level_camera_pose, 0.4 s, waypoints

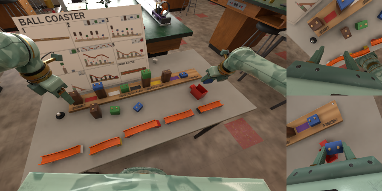R 374 452 442, -5 93 36, 99 0 14, 50. L -321 361 250, 0 100 0, 89 0 -45, 64. Base. Head 1 54. Camera 1320, 0 81 59, 100 0 0
R594613360495593536599500514050 L420590312500600500589500455064 B500500500 E500500

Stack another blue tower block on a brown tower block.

R560604372492593536597499525036
